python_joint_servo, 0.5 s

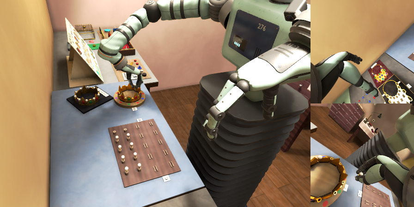R joints 62 55 -77 79 153 -115 -96, 391 -265 117, -3 6 -100, -96 27 4, 3, tips 13 32 105, 20 46 105, 5 48 105. L joints 85 105 -60 115 119 -85 60, 420 373 462, 0 0 -100, -100 0 0, 81, tips 13 10 103, 18 -89 104, 3 -90 105. Torso joints 388. Base. Camera 615 533 651, -31 -73 -61, -94 34 6
right.servo_j([1.081, 0.962, -1.349, 1.376, 2.663, -1.999, -1.670])
right.gripper.move(0.003)
right.move_thumb(0.013, 0.032, 0.105)
right.move_index(0.020, 0.046, 0.105)
right.move_middle(0.005, 0.048, 0.105)
left.servo_j([1.488, 1.824, -1.056, 2.002, 2.082, -1.485, 1.045])
left.gripper.move(0.081)
left.move_thumb(0.013, 0.010, 0.103)
left.move_index(0.018, -0.089, 0.104)
left.move_middle(0.003, -0.090, 0.105)
torso.move(0.388)
base.move(0.000, 0.000, 0.000)

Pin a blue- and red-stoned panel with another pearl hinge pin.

right.servo_j([0.999, 1.035, -1.389, 1.513, 2.458, -2.235, -2.045])
right.gripper.move(0.001)
right.move_thumb(0.013, 0.033, 0.104)
right.move_middle(0.005, 0.047, 0.105)
left.servo_j([1.488, 1.822, -1.056, 1.999, 2.082, -1.487, 1.045])
